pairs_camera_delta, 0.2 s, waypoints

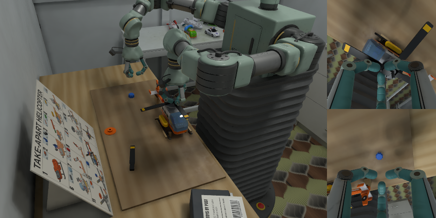R -141 -159 1181, -2 81 58, 45 -51 73, 22, tips 0 -19 133, 16 9 132, -16 10 132. L 47 -24 970, 0 85 52, -99 -5 9, 14, tips 0 16 133, 11 -6 131, -15 -9 132. Base. Camera 686, 2 -81 -58

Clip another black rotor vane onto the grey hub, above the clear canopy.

R: position x=+0 y=+0 z=+0 grip=+1 thumb thumb_x=+0 thumb_y=-1 thumb_z=+0 index index_x=+0 index_y=+0 index_z=+0 middle middle_x=+0 middle_y=+0 middle_z=+0 | L: position x=+1 y=+3 z=+5 rotation rx=+0.2 ry=+1.0 rz=+0.3 grip=-14 thumb thumb_x=+0 thumb_y=-3 thumb_z=-2 index index_x=+0 index_y=+0 index_z=+0 middle middle_x=+3 middle_y=+4 middle_z=-3 | base forward=+0 left=+0 turn_left=+0.0
